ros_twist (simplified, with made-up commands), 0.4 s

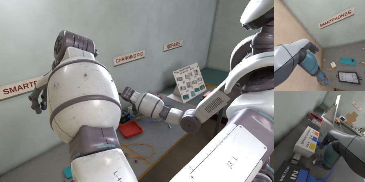R 673 -321 39, -2 -4 -100, -37 -93 4, 10, tips 24 36 133, 26 80 135, 9 54 92. L 621 414 488, 0 0 -100, -99 -17 0, 119, tips 22 14 152, 30 -130 154, 6 -130 154. Base. Camera 137 771 825, 41 -80 -44, -89 -46 0

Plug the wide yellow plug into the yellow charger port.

right_twist: {linear: {x: -0.021, y: 0.005, z: 0.003}, angular: {x: 0.00, y: 0.00, z: -0.01}}
right_gripper: {position: 0.009}
right_thumb: {thumb_x: 0.000, thumb_y: 0.000, thumb_z: 0.000}
right_index: {index_x: 0.000, index_y: 0.000, index_z: 0.000}
right_middle: {middle_x: 0.000, middle_y: 0.000, middle_z: 0.000}
left_twist: {linear: {x: 0.000, y: 0.000, z: 0.000}, angular: {x: 0.00, y: 0.00, z: 0.00}}
left_gripper: {position: 0.119}
left_thumb: {thumb_x: 0.000, thumb_y: 0.000, thumb_z: 0.000}
left_index: {index_x: 0.000, index_y: 0.000, index_z: 0.000}
left_middle: {middle_x: 0.000, middle_y: 0.000, middle_z: 0.000}
cmd_vel: {linear: {x: 0.000, y: 0.000}, angular: {z: 0.000}}
